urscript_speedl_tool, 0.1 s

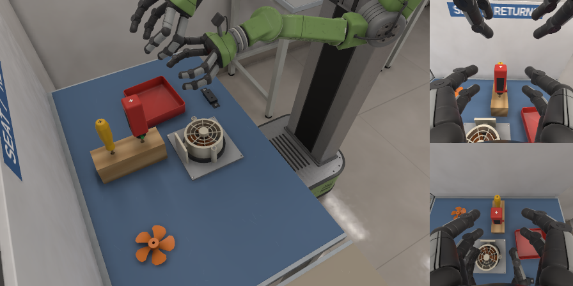R -141 390 587, -61 71 -34, -50 -1 87, 66, tips 18 -41 147, 18 40 146, -18 40 146, -18 -40 146. L -86 474 596, -87 18 -46, -47 0 88, 75, tips 18 45 147, 18 -46 146, -18 -46 146, -18 45 147. Base. Camera 747, 0 79 62, 100 -1 0

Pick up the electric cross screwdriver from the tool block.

speedl(in_tool([0.007, -0.025, 0.009, 0.00, 0.00, 0.00]), a=5) # right
rq_move(140) # right
set_thumb([0.000, -0.072, 0.010]) # right
set_index([0.000, 0.155, 0.020]) # right
set_middle([0.000, 0.154, 0.020]) # right
set_ring([0.000, -0.155, 0.020]) # right
speedl(in_tool([0.000, 0.000, 0.000, 0.00, 0.00, 0.00]), a=5) # left
rq_move(104) # left
set_thumb([0.000, 0.000, 0.000]) # left
set_index([0.000, 0.000, 0.000]) # left
set_middle([0.000, 0.000, 0.000]) # left
set_ring([0.000, 0.000, 0.000]) # left
set_base([0.000, 0.000, 0.00])
